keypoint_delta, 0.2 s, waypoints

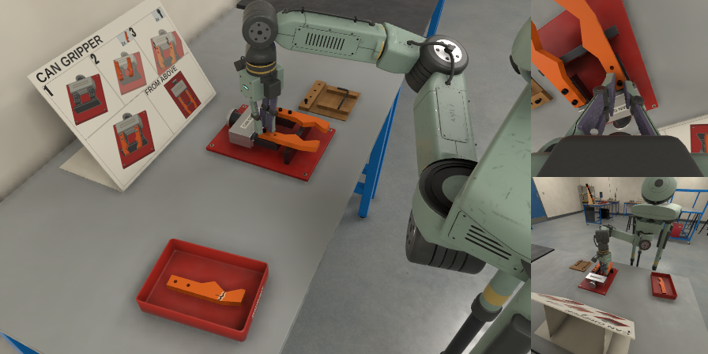R -17 629 796, 0 100 0, -78 0 -63, 14. Base. Camera 712, -1 71 70, 100 2 0

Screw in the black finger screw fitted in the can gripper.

R499501499488499501511499499
